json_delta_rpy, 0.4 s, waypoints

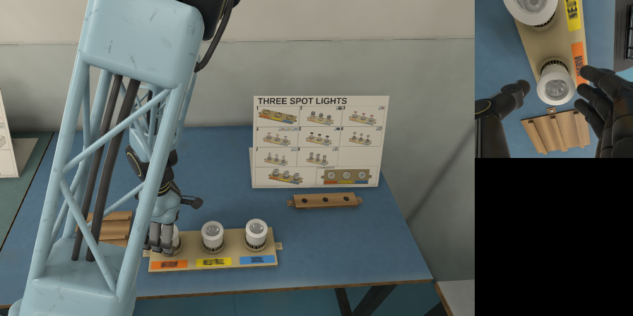R 475 -63 89, -3 1 -100, -96 29 3, 73, tips 0 -49 176, 30 47 178, 0 47 178, -30 47 178. Base. Camera -16 -194 873, 69 -7 -72, -8 -100 2

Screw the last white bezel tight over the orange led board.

{"arm": {"position": {"x": 0.9, "y": 1.3, "z": -0.2}, "rotation": {"roll": 0.0, "pitch": 0.0, "yaw": 13.4}, "thumb": {"thumb_x": 0.0, "thumb_y": -1.1, "thumb_z": 0.0}, "index": {"index_x": 0.0, "index_y": -0.1, "index_z": 0.1}, "ring": {"ring_x": 0.0, "ring_y": -0.5, "ring_z": 0.2}}}
